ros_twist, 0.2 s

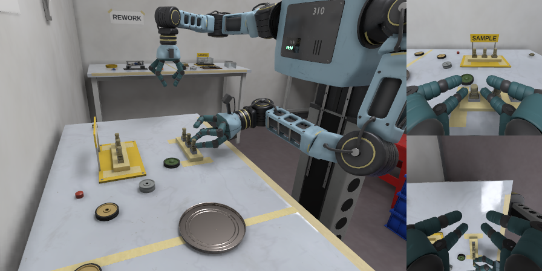R 412 -349 154, 0 0 -100, -100 3 0, 34, tips 19 -25 110, 19 25 110, -19 20 131, -19 -19 131. L 419 -32 64, 97 0 -24, -1 -100 -1, 34, tips 19 25 110, 19 -25 109, -19 -19 131, -19 20 131. Base. Camera 647 564 343, -36 -85 -40, -93 37 4

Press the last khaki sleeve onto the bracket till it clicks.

right_twist: {linear: {x: 0.000, y: 0.000, z: 0.000}, angular: {x: 0.00, y: 0.00, z: 0.00}}
right_gripper: {position: 0.034}
right_thumb: {thumb_x: 0.000, thumb_y: 0.000, thumb_z: 0.000}
right_index: {index_x: 0.000, index_y: 0.000, index_z: 0.000}
right_middle: {middle_x: 0.000, middle_y: 0.000, middle_z: 0.000}
right_ring: {ring_x: 0.000, ring_y: 0.000, ring_z: 0.000}
left_twist: {linear: {x: -0.001, y: 0.010, z: 0.062}, angular: {x: 0.00, y: 0.00, z: 0.00}}
left_gripper: {position: 0.034}
left_thumb: {thumb_x: 0.000, thumb_y: 0.000, thumb_z: 0.000}
left_index: {index_x: 0.000, index_y: 0.000, index_z: 0.000}
left_middle: {middle_x: 0.000, middle_y: 0.000, middle_z: 0.000}
left_ring: {ring_x: 0.000, ring_y: 0.000, ring_z: 0.000}
cmd_vel: {linear: {x: 0.000, y: 0.000}, angular: {z: 0.00}}
